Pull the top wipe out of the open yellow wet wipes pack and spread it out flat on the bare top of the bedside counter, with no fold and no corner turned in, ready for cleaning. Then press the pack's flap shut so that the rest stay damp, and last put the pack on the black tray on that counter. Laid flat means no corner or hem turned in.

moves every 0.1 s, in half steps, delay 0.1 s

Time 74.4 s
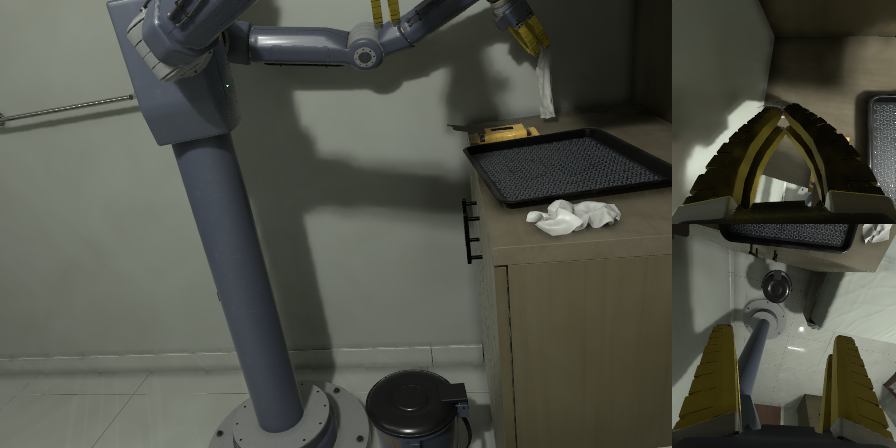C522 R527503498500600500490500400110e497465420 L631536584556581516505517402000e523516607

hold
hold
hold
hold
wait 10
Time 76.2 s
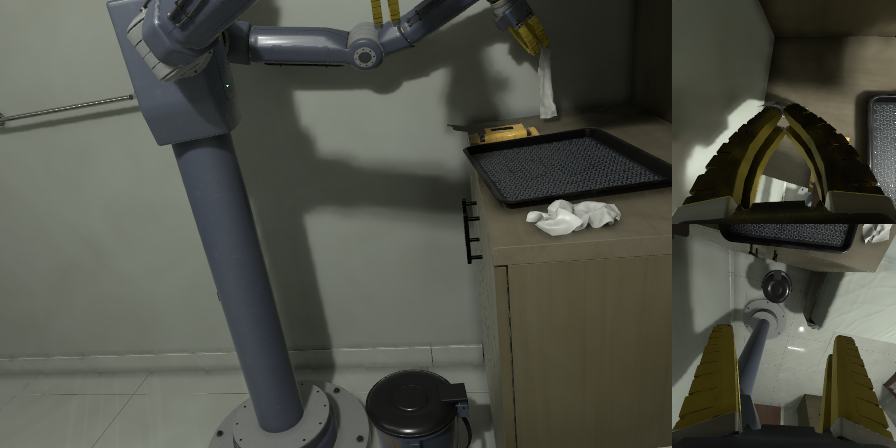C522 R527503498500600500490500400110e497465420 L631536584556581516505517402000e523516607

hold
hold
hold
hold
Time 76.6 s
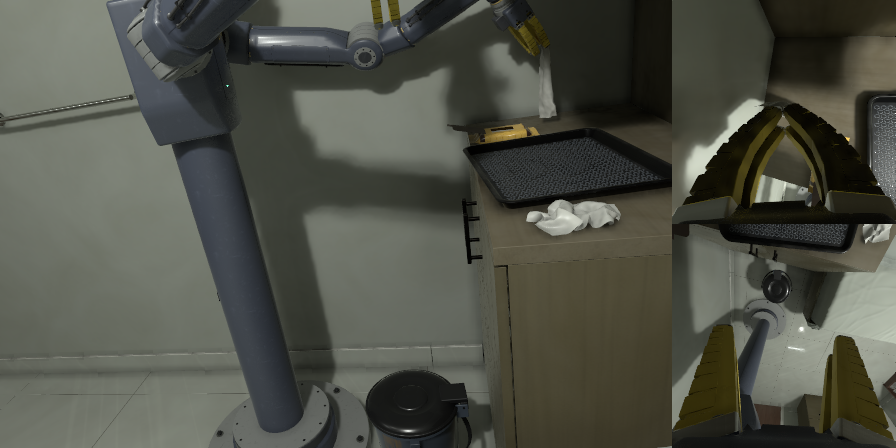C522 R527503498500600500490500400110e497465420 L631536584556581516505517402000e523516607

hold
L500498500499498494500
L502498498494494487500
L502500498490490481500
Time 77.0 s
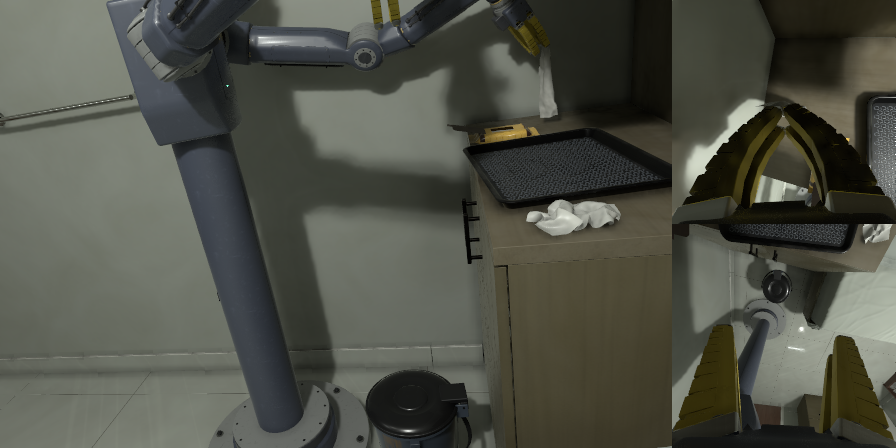C522 R527503498500600500490500400110e497465420 L631535584558579517507516401000e522519608

L503500496489486477500
L505498495489484473500
L505498495487484471500
L504498498484484470500
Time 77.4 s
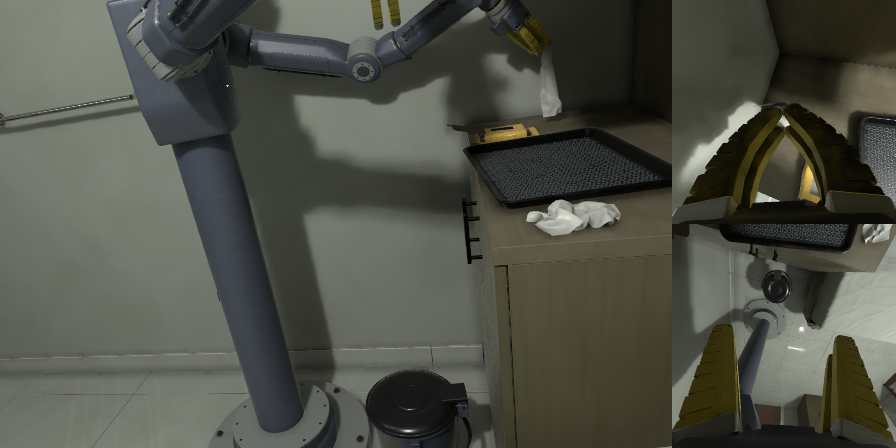C522 R527503498500600500490500400110e497465420 L631535583570569517519505402000e520529611

L503498496486484469500
L503498496487484471500
L504498498489484473500
L504498498491488479500
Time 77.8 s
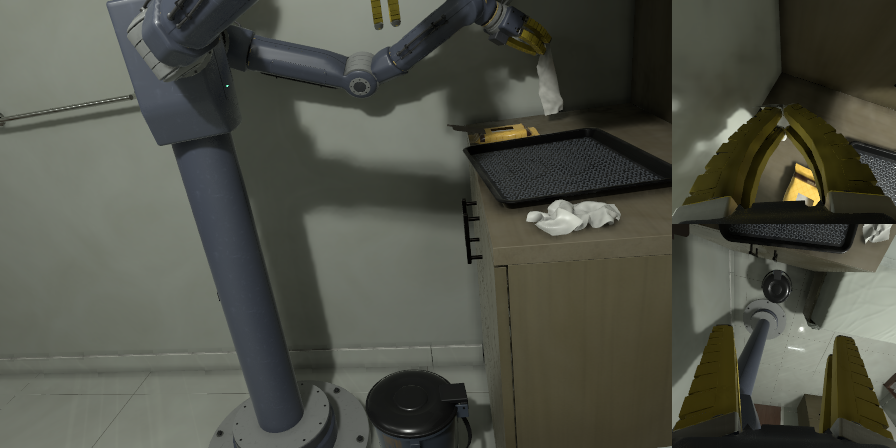C522 R527503498500600500490500400110e497465420 L632534582582554519530488405000e516537613

L502498498492492485500
hold
hold
hold
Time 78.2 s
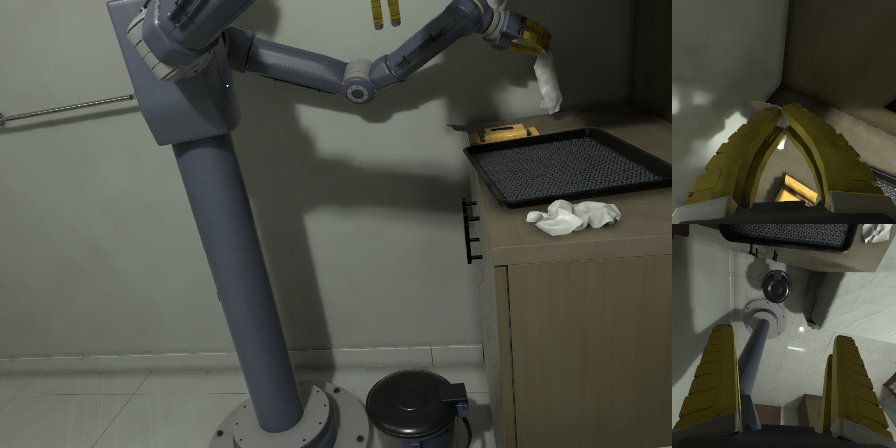C522 R527503498500600500490500400110e497465420 L632534582585548521534481408000e515539613

hold
hold
hold
hold
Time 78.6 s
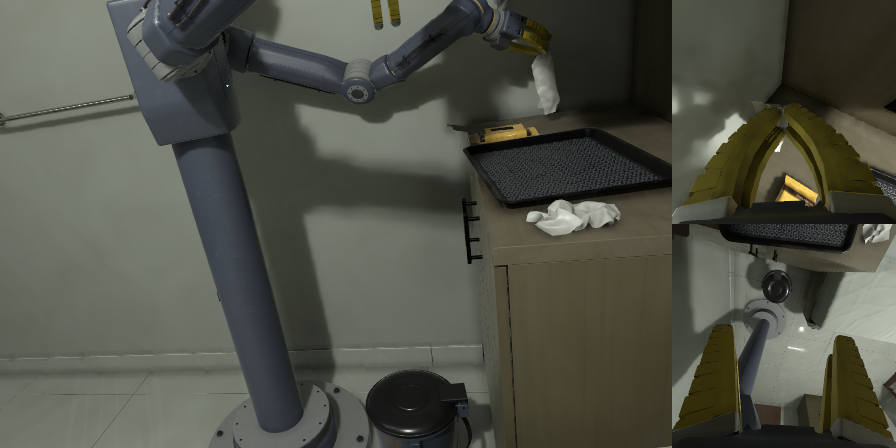C522 R527503498500600500490500400110e497465420 L633534582585548521534481408000e515539613

hold
hold
Le496508486
Le490516471
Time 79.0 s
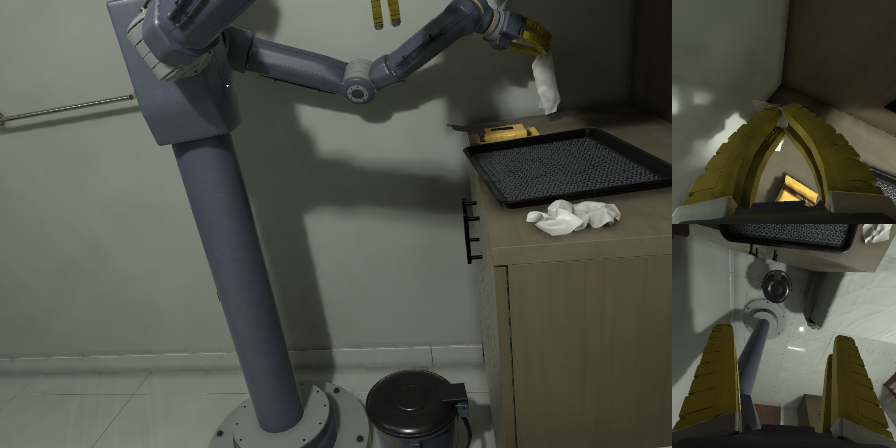C522 R527503498500600500490500400110e497465420 L633534582585547522534482408000e515540612

Le487518461
Le487518459
L500502500500498498500e487516461
Le491508473
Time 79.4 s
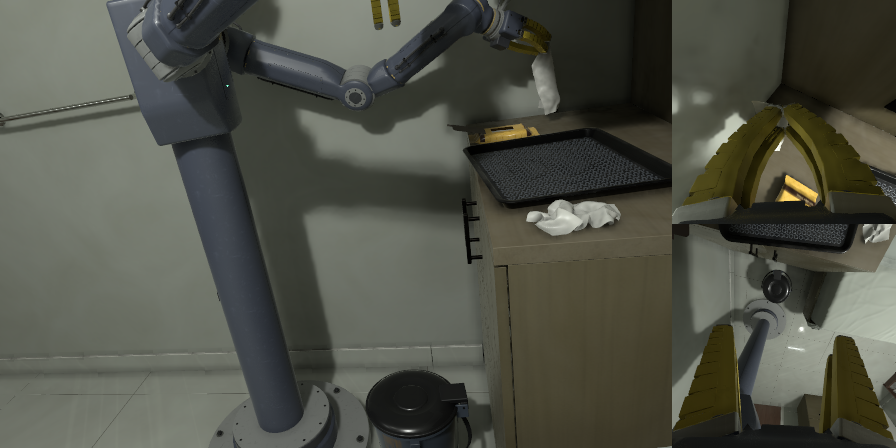C522 R527503498500600500490500400110e497465420 L633534582585548521534481408000e512543603

hold
hold
hold
hold
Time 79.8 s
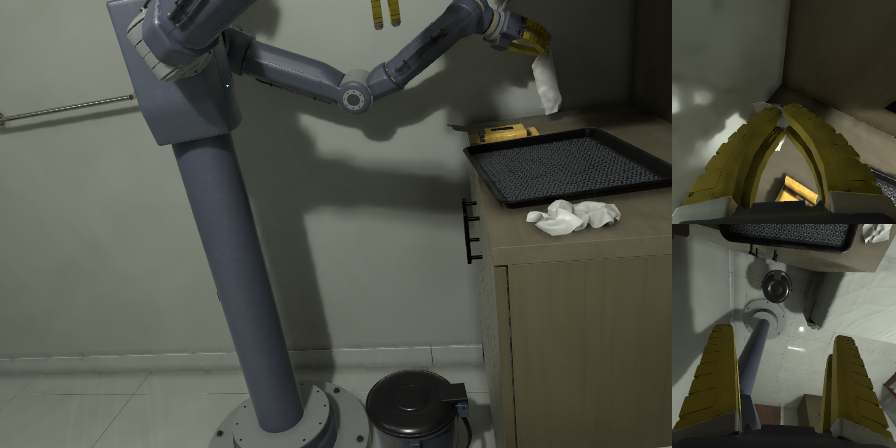C522 R527503498500600500490500400110e497465420 L633534582585547522534481408000e512544602

hold
hold
hold
L500500500521512506500
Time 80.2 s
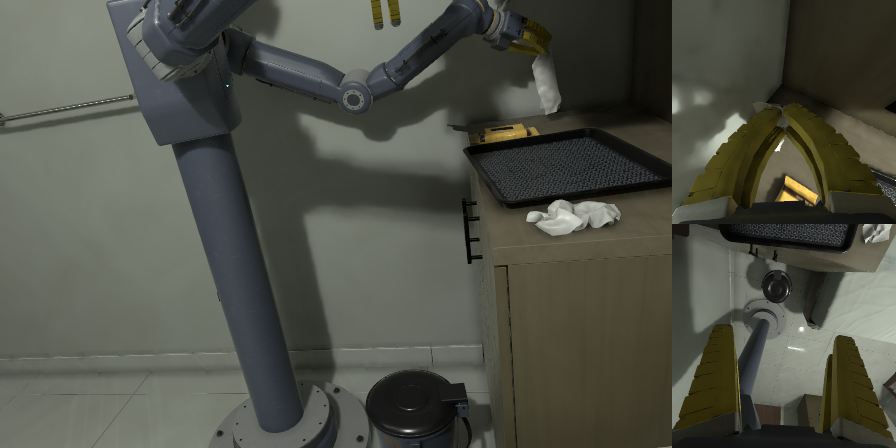C522 R527503498500600500490500400110e497465420 L633534582585547522534481408000e512544602

L500500500544524511500
L500500500560532515500
L500500500569538518500
L500500502560534517500
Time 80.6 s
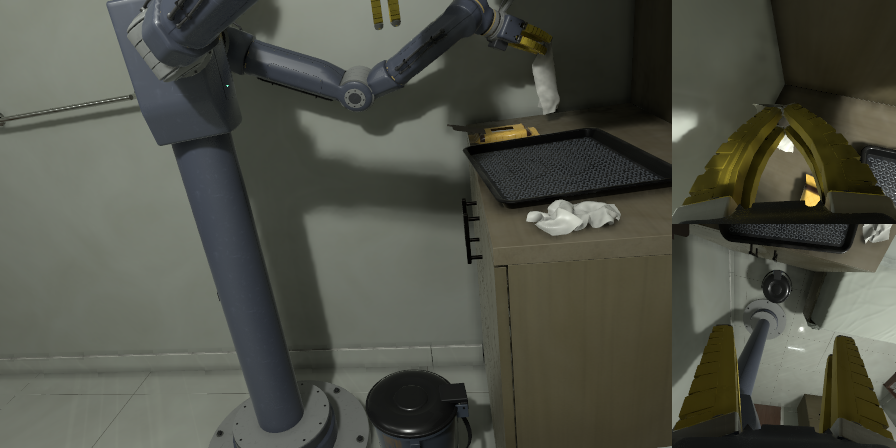C522 R527503498500600500490500400110e497465420 L633534582585547522520511403000e513542607

L500500502544524513500
L500500500521512506500
L500498500506504501500
hold
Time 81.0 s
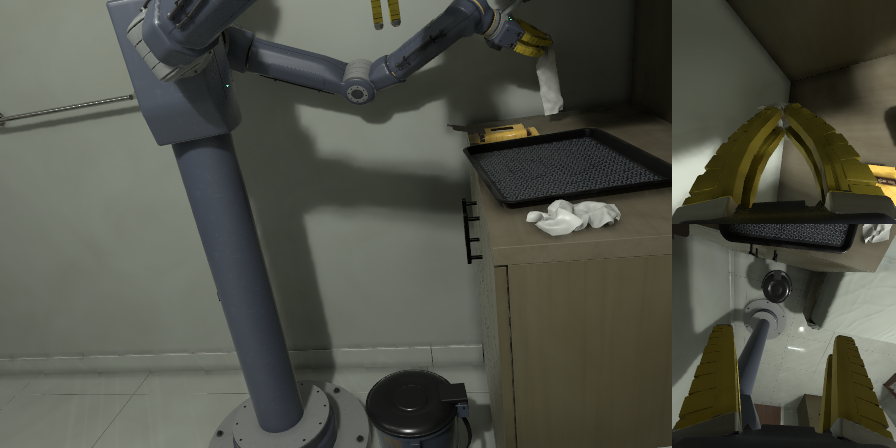C522 R527503498500600500490500400110e497465420 L633534582586547523499544410000e515539612

hold
L502502500498500500500
L502502502498500502500
L505500505497500506500
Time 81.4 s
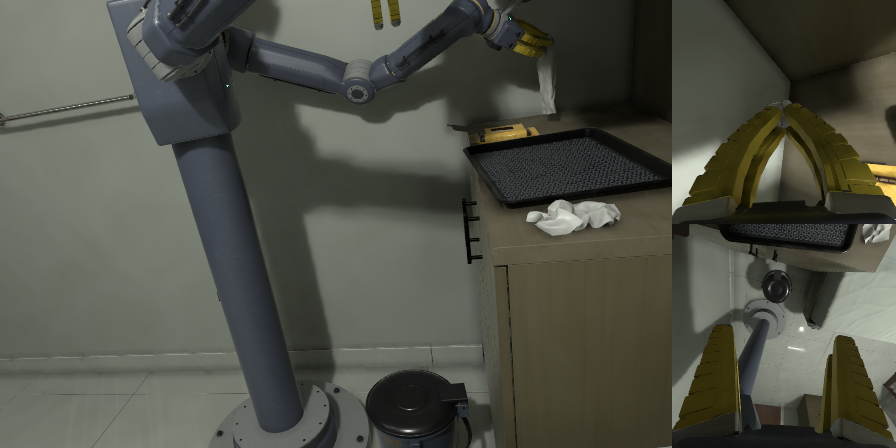C522 R527503498500600500490500400110e497465420 L633534582585547522499544410000e516539612

L507500509493502513500
L512502517488502520500
L515500520485502524500
L515500522485504528500
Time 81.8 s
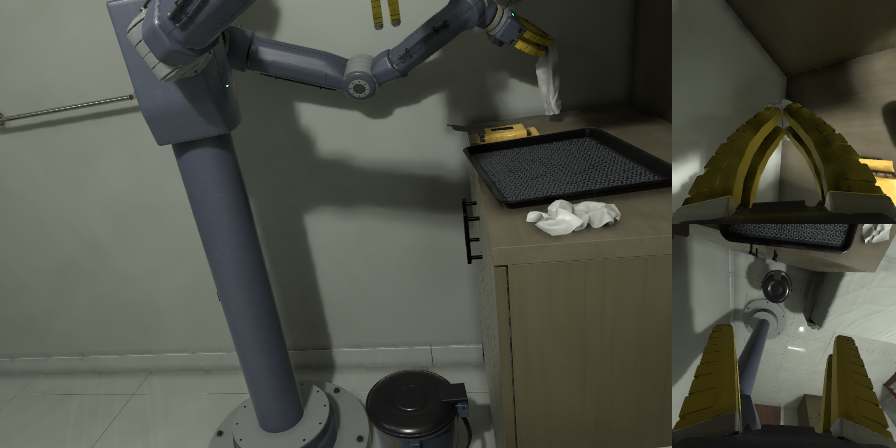C522 R527503498500600500490500400110e497465420 L635535585580558518493538408000e518532612

L517500522485504528500
L517502522485504528500
L512502519485504524500
L510500515488502520500
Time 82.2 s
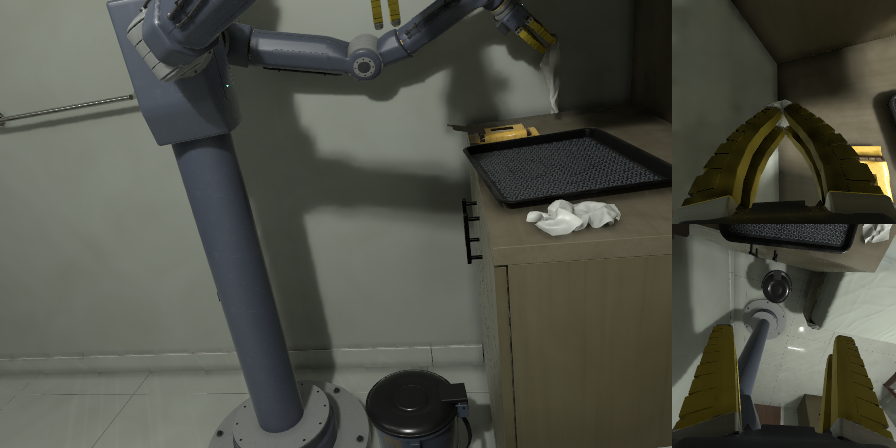C522 R527503498500600500490500400110e497465420 L639535590566575508484525404000e523518611

L507500511493502513500
hold
hold
hold
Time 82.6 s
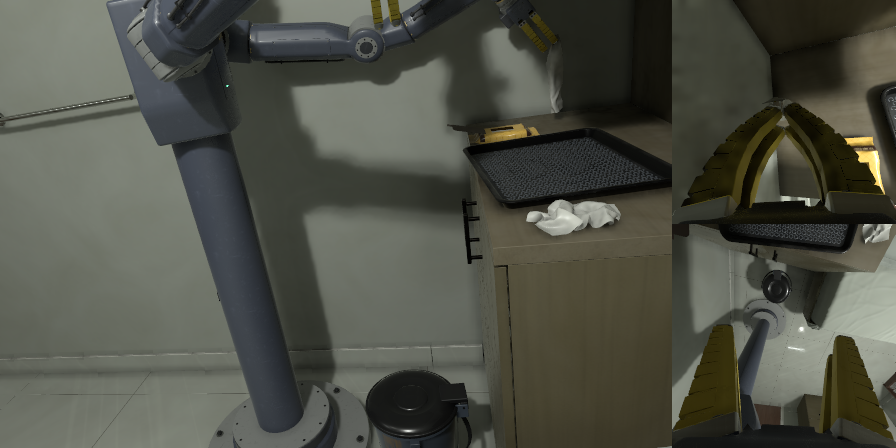C522 R527503498500600500490500400110e497465420 L640535591560580504481519404000e524512610

hold
hold
hold
hold
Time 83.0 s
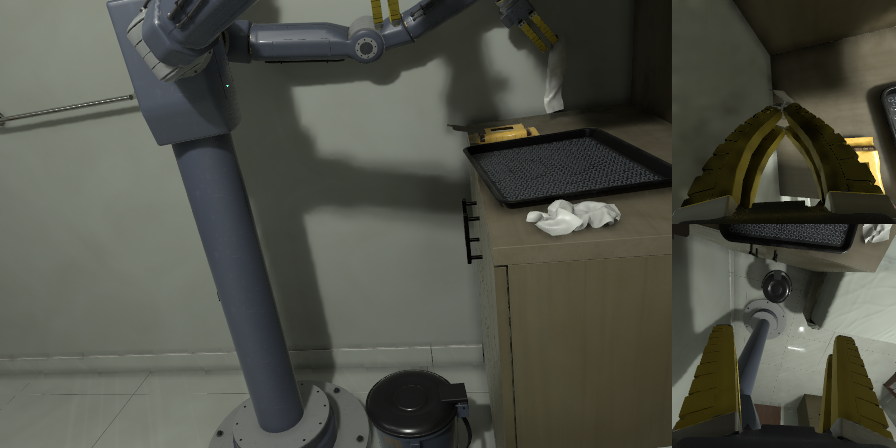C522 R527503498500600500490500400110e497465420 L640535591560580504481519404000e524512611

hold
hold
hold
hold
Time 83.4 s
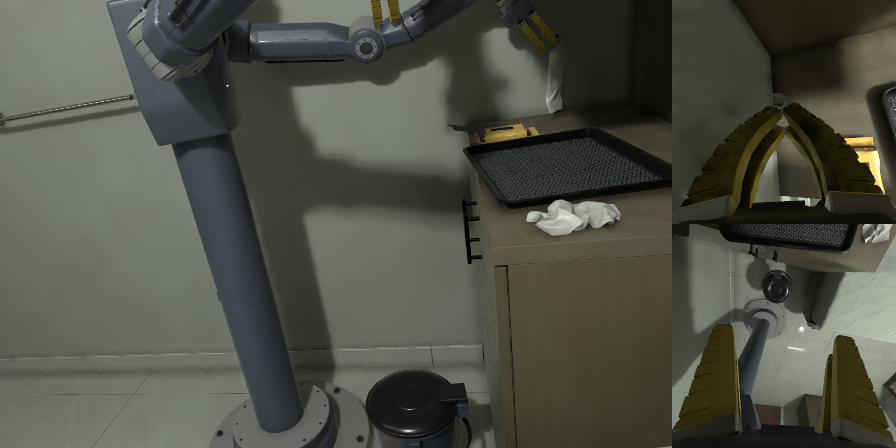C522 R527503498500600500490500400110e497465420 L640535591560580504481519404000e524512611

hold
hold
hold
hold
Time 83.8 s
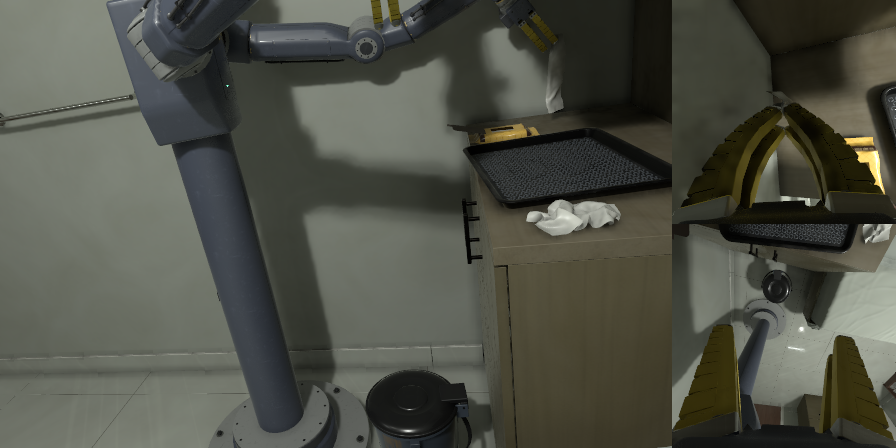C522 R527503498500600500490500400110e497465420 L640535591560580504481519404000e524512611

hold
hold
hold
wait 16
L495514495
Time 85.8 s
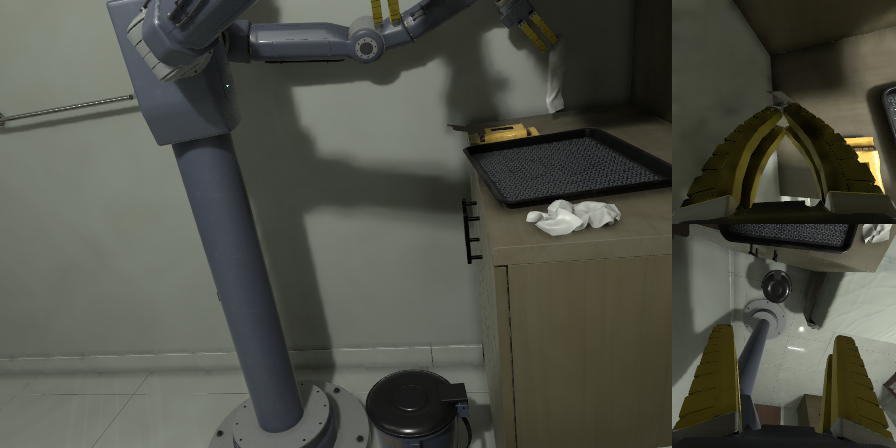C522 R527503498500600500490500400110e497465420 L640535591560580504481519404000e524512611

L491528489
L488534483500502500500
L486534482498504500500
L483532478498504500500
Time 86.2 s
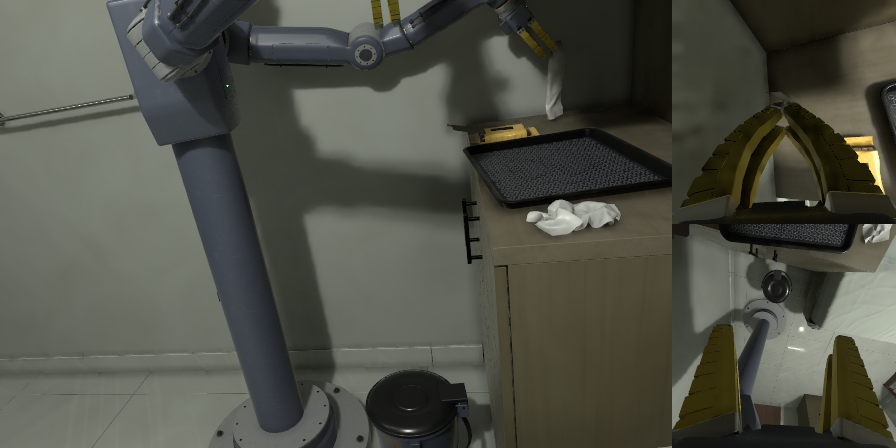C522 R527503498500600500490500400110e497465420 L638540589560580504480519404000e523517610

L481532474500506500500
L478530470500508500500
L478528470500506502500
L478526470500506502500
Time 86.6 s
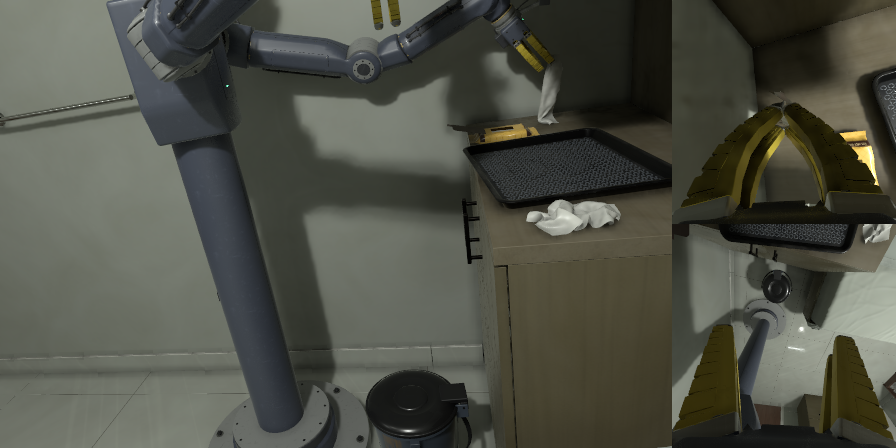C522 R527503498500600500490500400110e497465420 L633548583560580500476518405000e520528609

L476522469500508500500
L476520471500508500500
L479518474500506500500
L488510483
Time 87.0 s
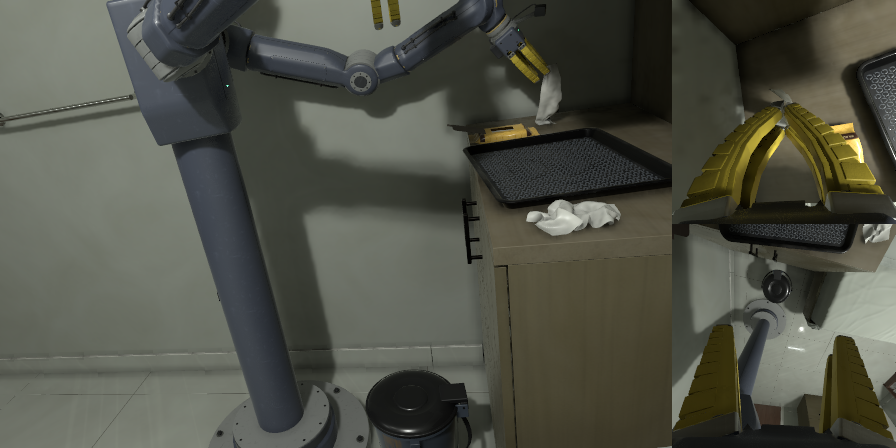C522 R527503498500600500490500400110e497465420 L629552577560580497471519406000e518534609

hold
hold
L500500500
hold
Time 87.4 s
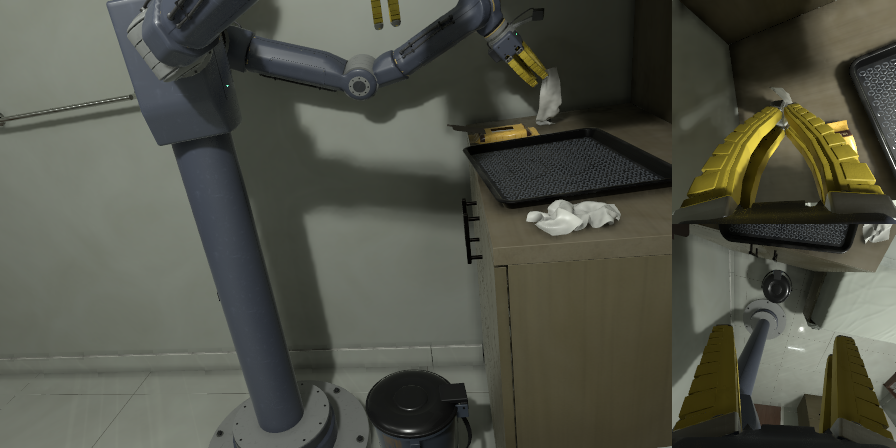C522 R527503498500600500490500400110e497465420 L627553575560580497470519406000e517536608

hold
hold
hold
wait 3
L485502510498498500500
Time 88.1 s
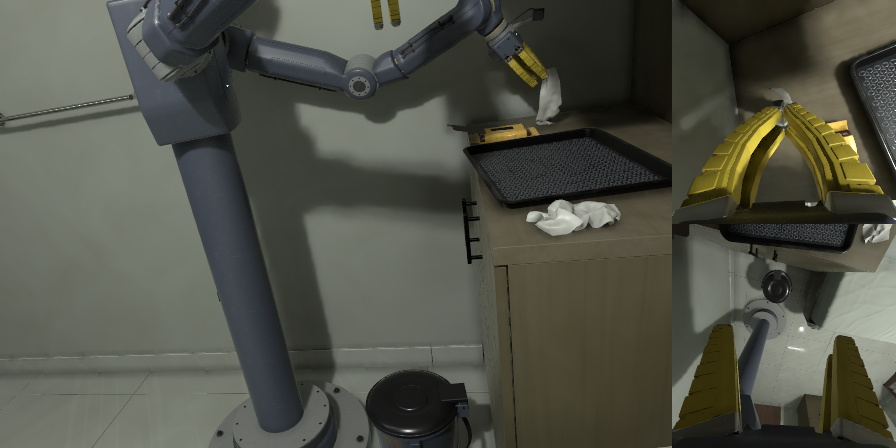C522 R527503498500600500490500400110e497465420 L627553575560580497470519406000e517536608

L468506520496494498500e479548507
L457510525494490499500e471560508
L455510526494488499500
L455512528494488499500
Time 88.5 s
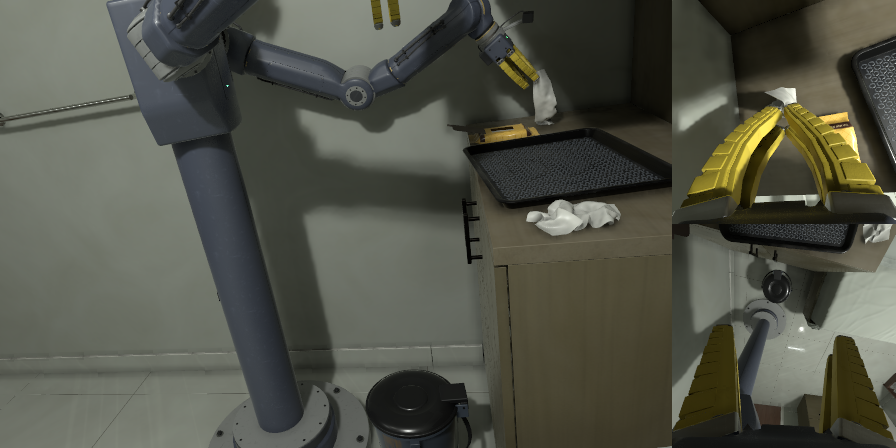C522 R527503498500600500490500400110e497465420 L620554579561579497475515404000e511547610

L453516530494488499500
L453518532496488500500
L453522530496490500500
L453524530494490499500
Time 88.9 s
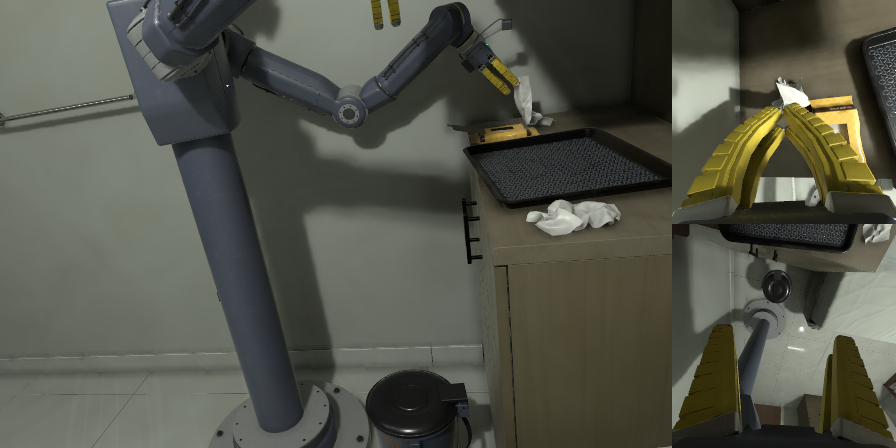C522 R527503498500600500490500400110e497465420 L609558586562578499484512402000e504559613

L455526532494490499500
L457528529496490500500
L457530527496490500500e460544501
L459528525496492498500
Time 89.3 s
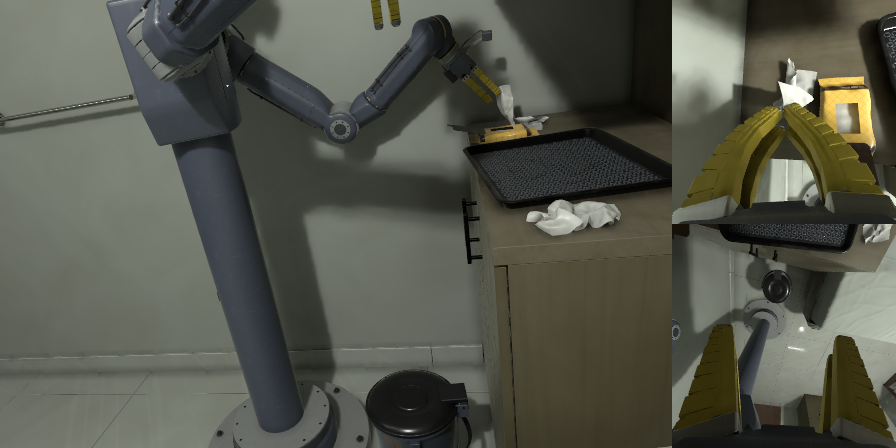C522 R527503498500600500490500400110e497465420 L599563592563578500491508401000e495569615

L460528523498494498500
L462528521498496500500
L464528518498496500500
L466528518498496498500
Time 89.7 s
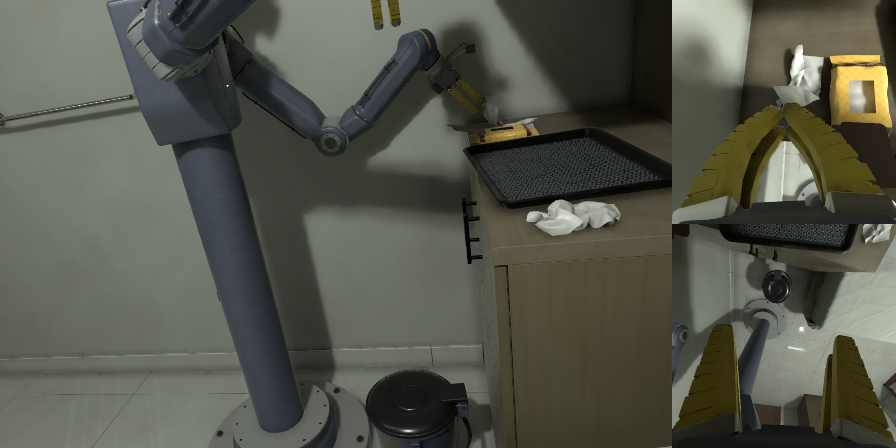C522 R527503498500600500490500400110e497465420 L592569597564577501495505400000e488575616

L470524516498496498500
L483514508
L496504502
hold
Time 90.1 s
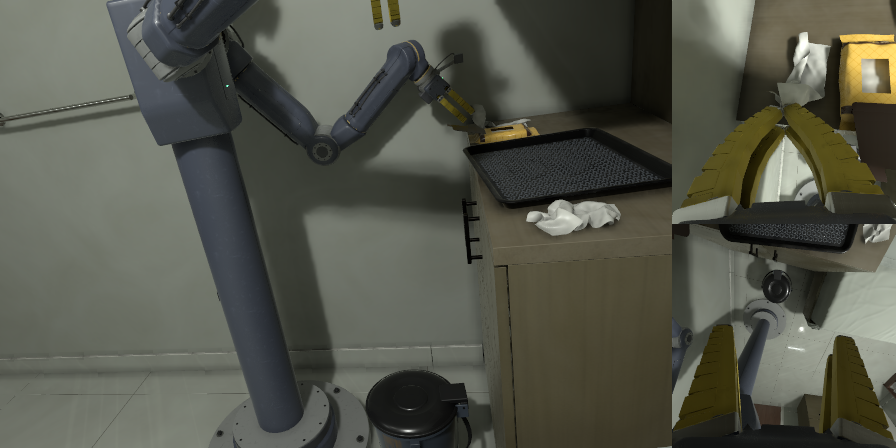C522 R527503498500600500490500400110e497465420 L586574600565576501497504400000e482581619

hold
hold
L500500500
hold
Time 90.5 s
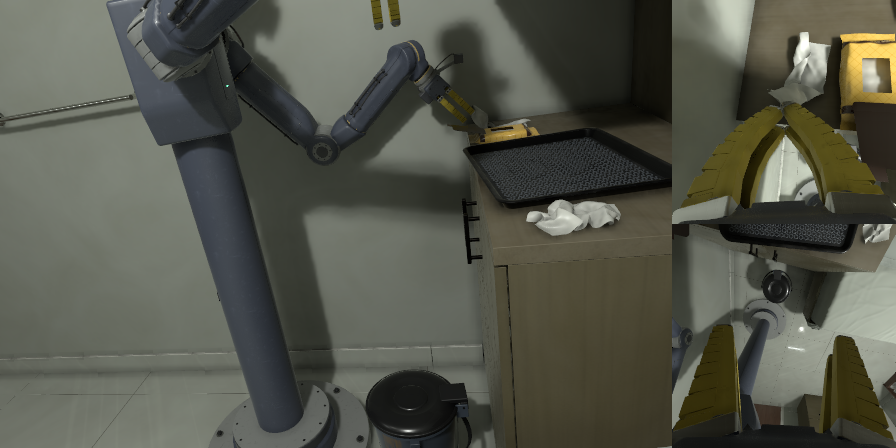C522 R527503498500600500490500400110e497465420 L586574600564577501497504400000e482581619

hold
hold
hold
hold
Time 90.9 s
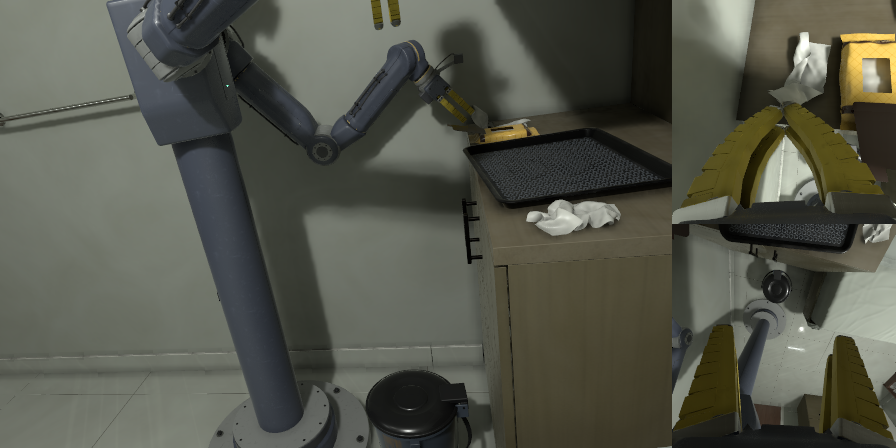C522 R527503498500600500490500400110e497465420 L586574600564577501497504400000e482581619

hold
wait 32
L492510503500500502500
L487520506498500504500
L485524508497502504500
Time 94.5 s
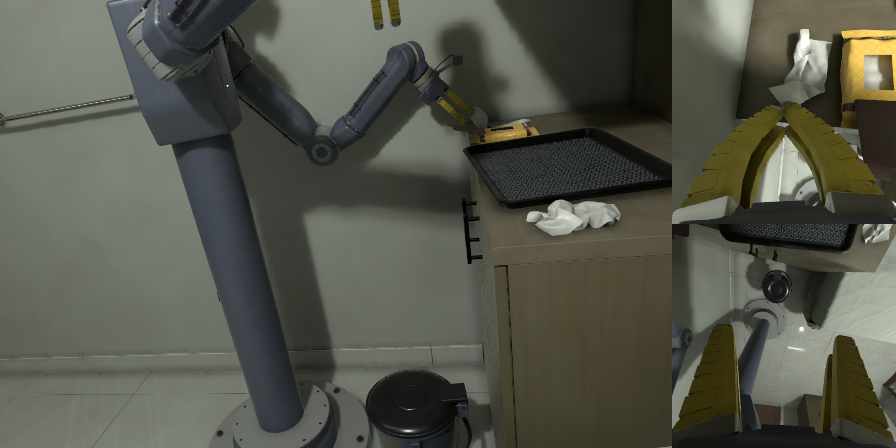C522 R527503498500600500490500400110e497465420 L584575600563577501497504400000e481581619

L487520506497502504530e486510498
L490514503
hold
hold
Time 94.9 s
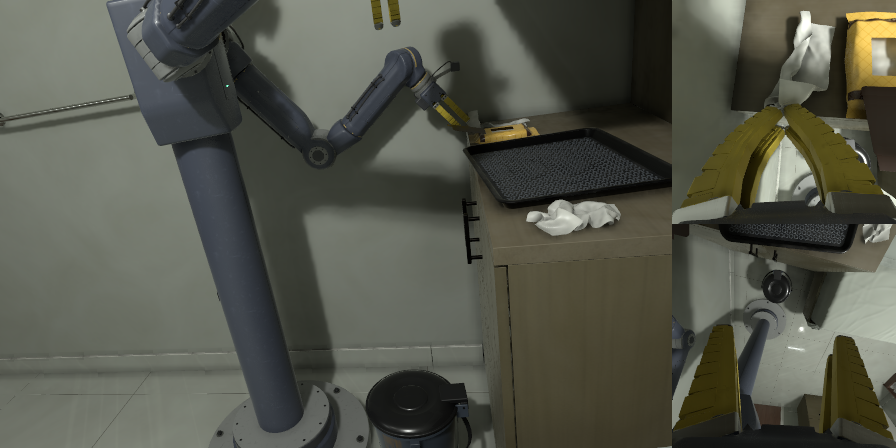C522 R527503498500600500490500400110e497465420 L582579601562579499496502400000e478583619

hold
hold
hold
hold
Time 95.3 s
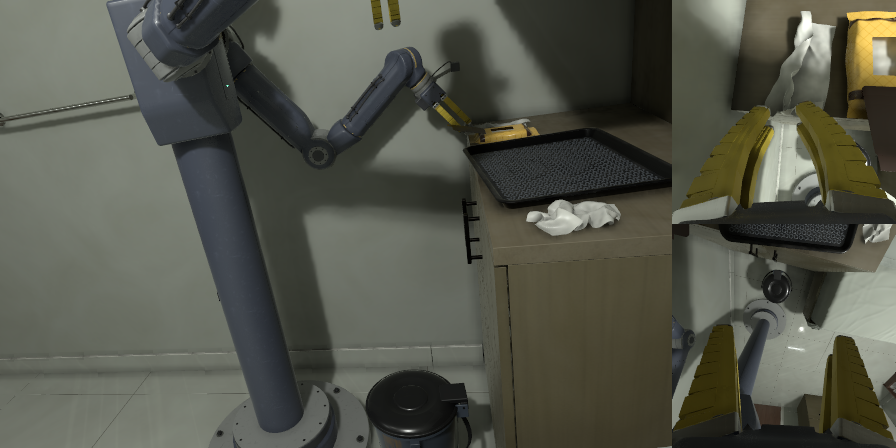C522 R527503498500600500490500400110e497465420 L582579601562579499496502400031e478583619

hold
hold
hold
hold
L500482500
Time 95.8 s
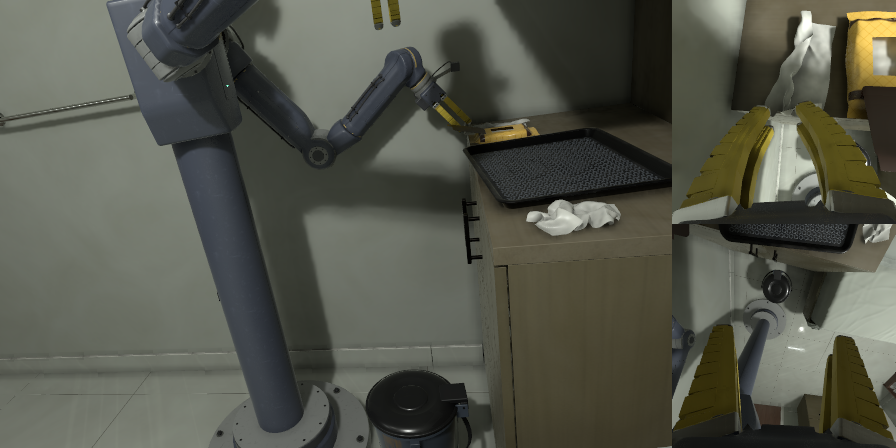C522 R527503498500600500490500400110e497465420 L582579601562579499496502400031e478583619

L500462500500500500497
L509454495500500502500
L524458485500502504500
L547474474501504506494
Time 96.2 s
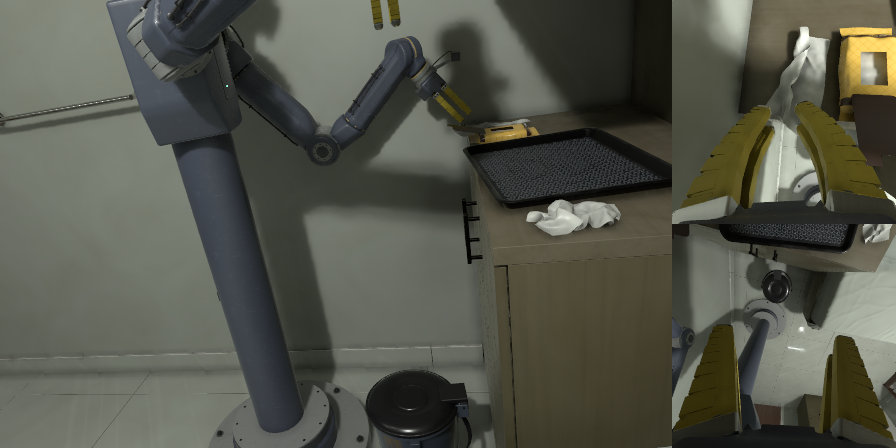C522 R527503498500600500490500400110e497465420 L584570600561580499496502400029e484579615

L564492466499504508489
L572500463499504510500e558444483
L574502463499504510493e558440483
L574502461499506508500e557436489
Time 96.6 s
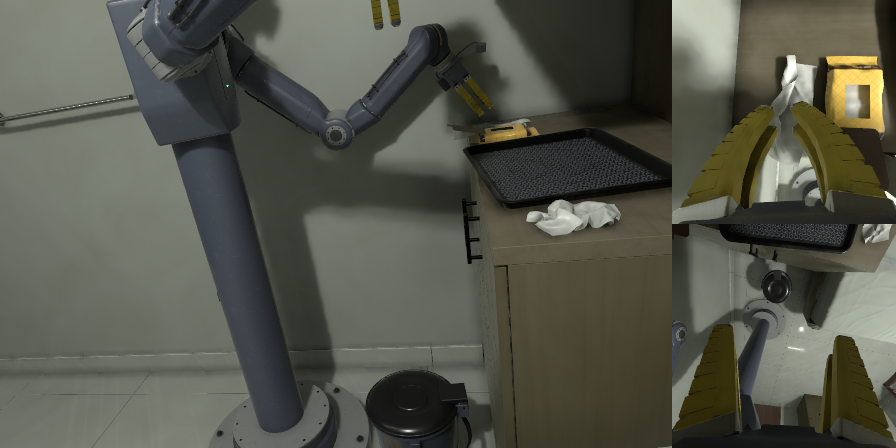C522 R527503498500600500490500400110e497465420 L600569592554584497493501400015e497566612

L574502461499506508494e555430491
L574502463499506508500e555424487
L570500463499504506500
L557500471500504504500
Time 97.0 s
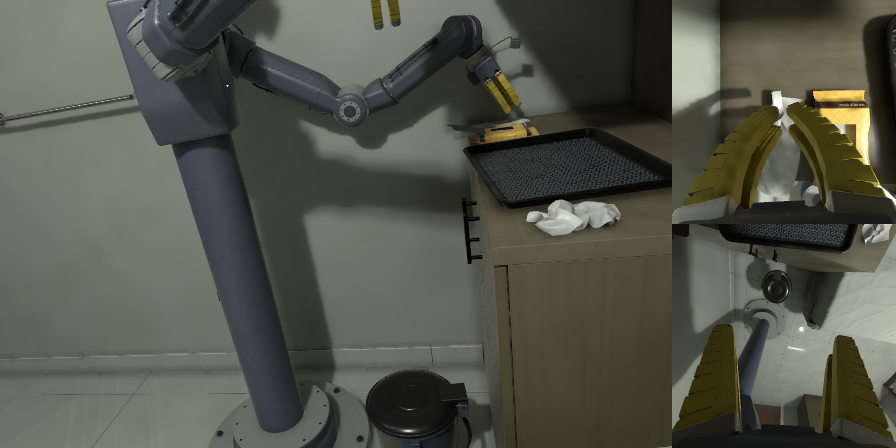C522 R527503498500600500490500400110e497465420 L614570585549587495489500401009e507554610

L542500479500504504500
L523502489
L508500497498500500503
hold
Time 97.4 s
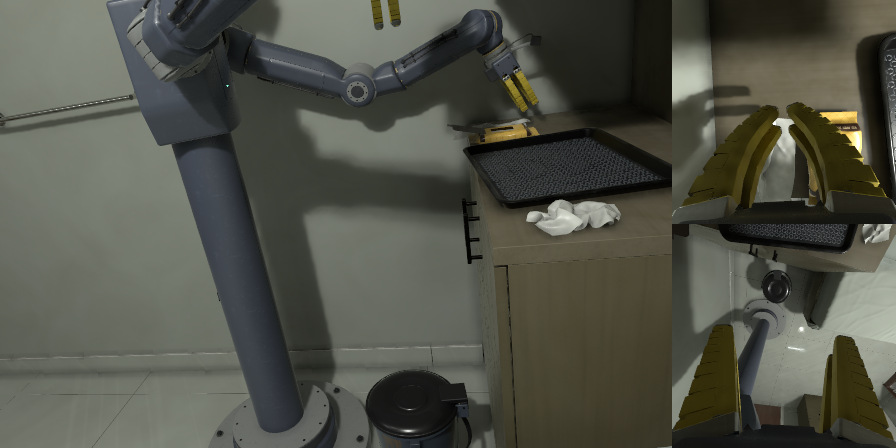C522 R527503498500600500490500400110e497465420 L621570581546589494487500401009e514540607

L500500500500500498500
L500502500500500498496
hold
hold
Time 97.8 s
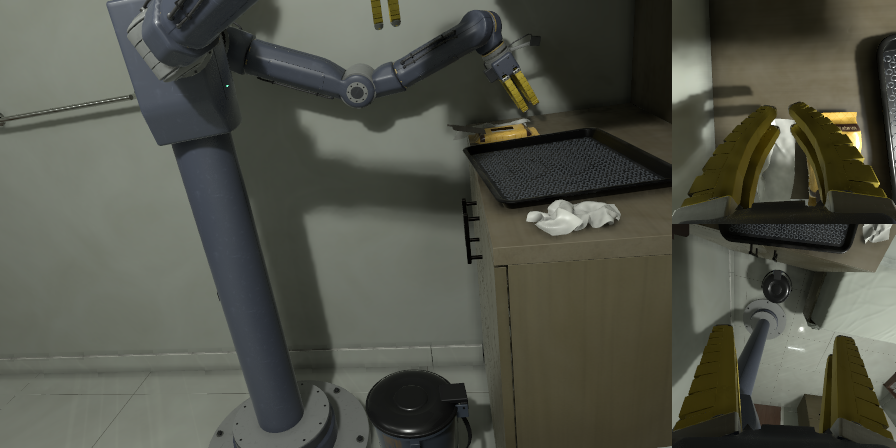C522 R527503498500600500490500400110e497465420 L622570581547588494487500401014e514541607

hold
hold
hold
L498512498500502500500
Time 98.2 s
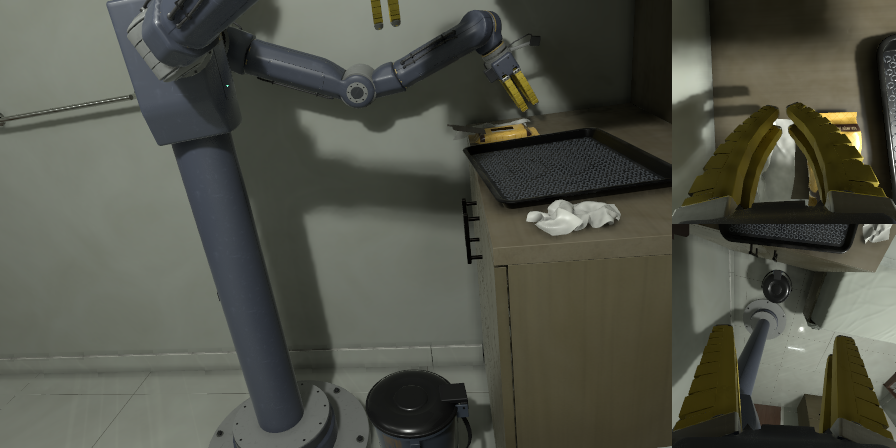C522 R527503498500600500490500400110e497465420 L622570581547588494487500401008e514541607

L498524496500504500492
L498530496
L498530498500502500500
L498528500500504500500
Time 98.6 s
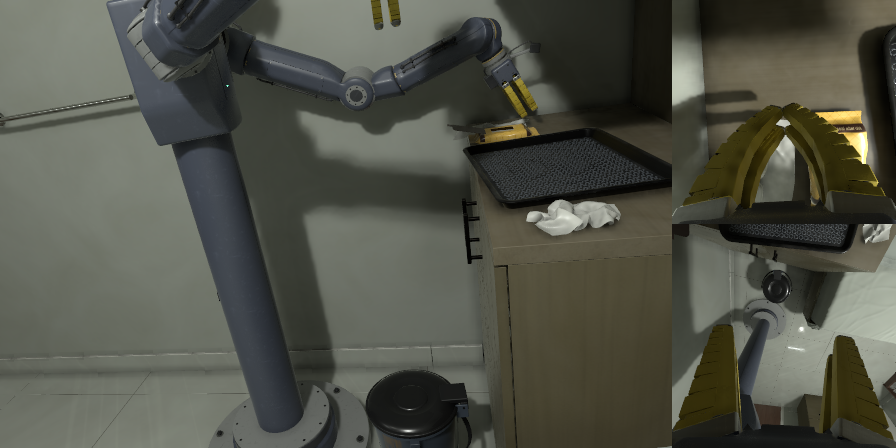C522 R527503498500600500490500400110e497465420 L621575580546588493485500401000e513543608

L498526504
L499522508
L499516510
L501508508
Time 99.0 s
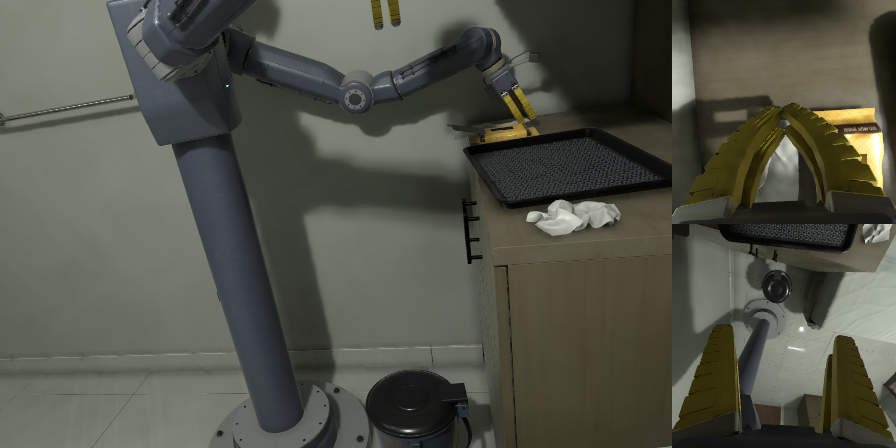C522 R527503498500600500490500400110e497465420 L621580582546588492484500401000e512545609

hold
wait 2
L500502500
L500506500
L500510500
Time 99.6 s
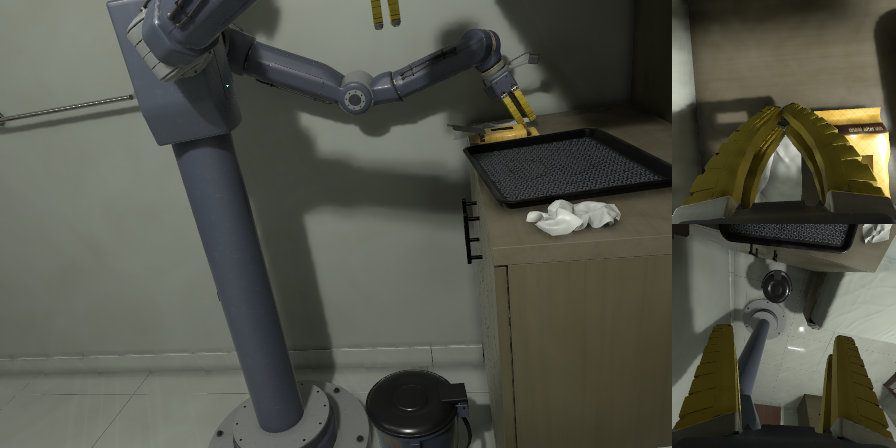C522 R527503498500600500490500400110e497465420 L621581582546588492484500401000e512546610

L500510500
L500510500
L500500500
hold
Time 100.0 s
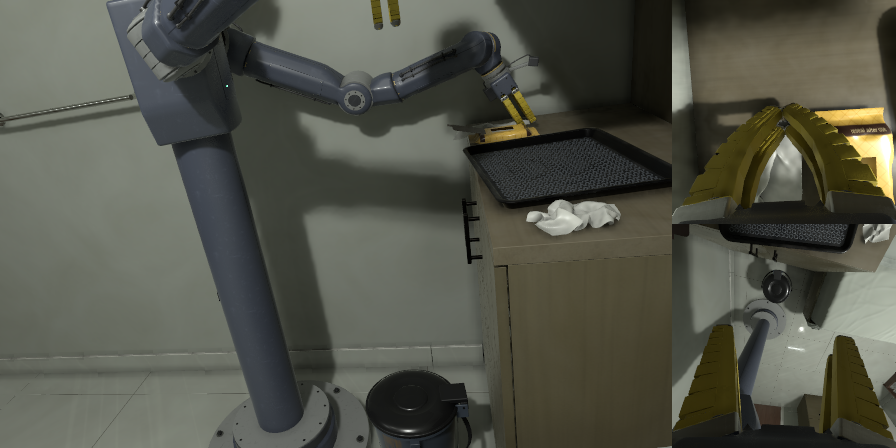C522 R527503498500600500490500400110e497465420 L621582582546588492484500401000e512546610

hold
hold
hold
hold
L500500502500500500510
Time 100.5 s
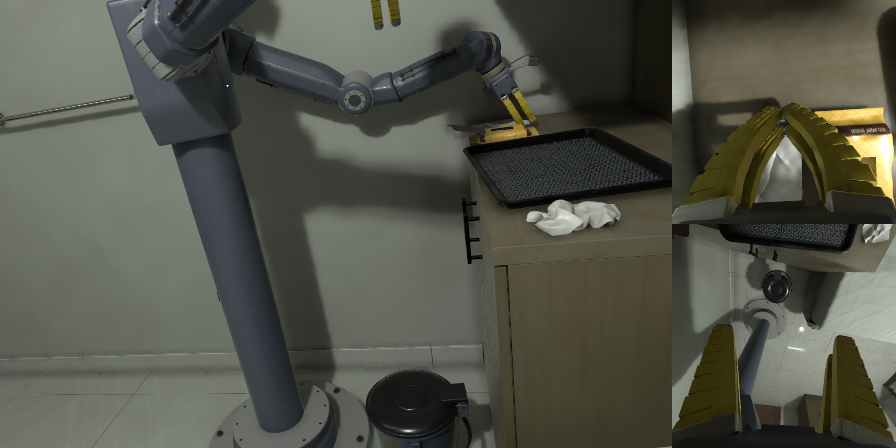C522 R527503498500600500490500400110e497465420 L621582582546588492484500401000e512546610

L500502504500500500520
L501500506
L499500508500500500530
L501498510
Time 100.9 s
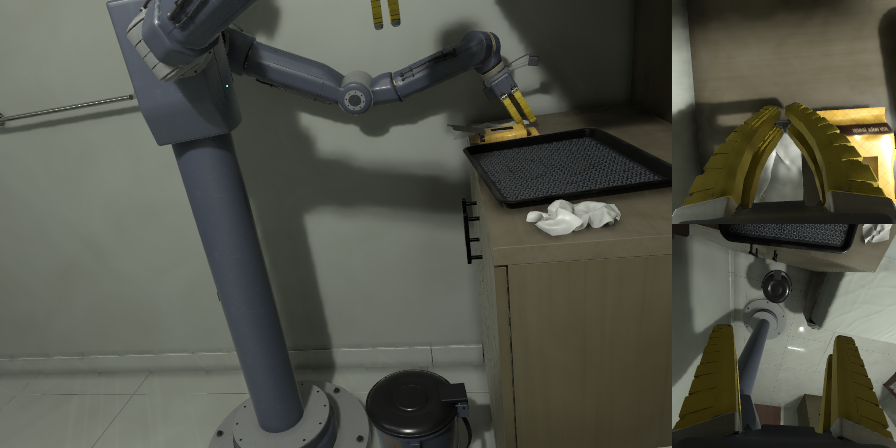C522 R527503498500600500490500400110e497465420 L621582583546588492484500401017e512546611

L501500512500500500523
L501500512
L502500514500500500509
L502498514
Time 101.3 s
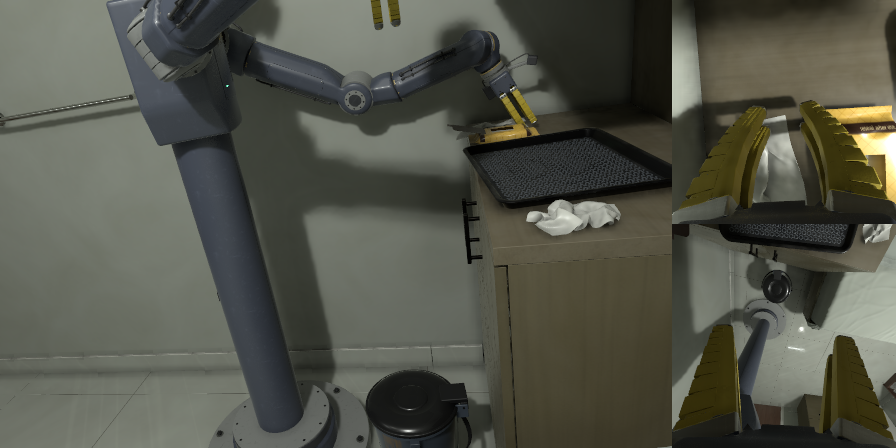C522 R527503498500600500490500400110e497465420 L621582586546588492484500401045e512546612

L502498514500500500506
L503500512
L503500512500500500503
L503500512
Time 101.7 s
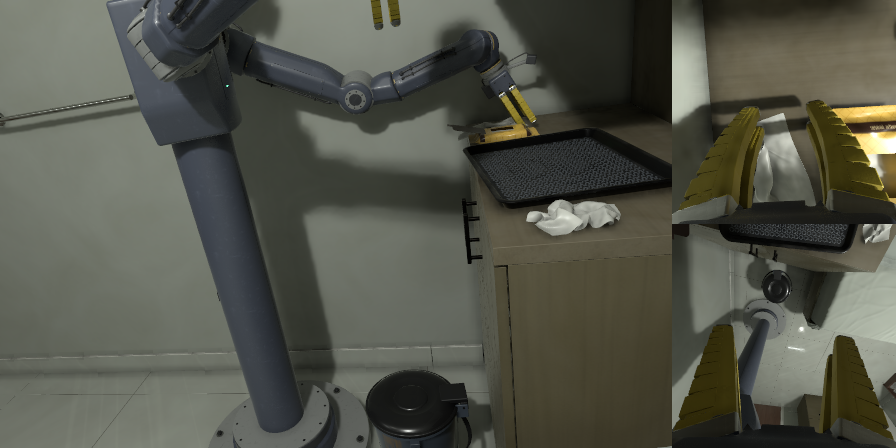C522 R527503498500600500490500400110e497465420 L622582589546588492484500401061e512546614

L501500512
L501500512
L503500510
L503500508
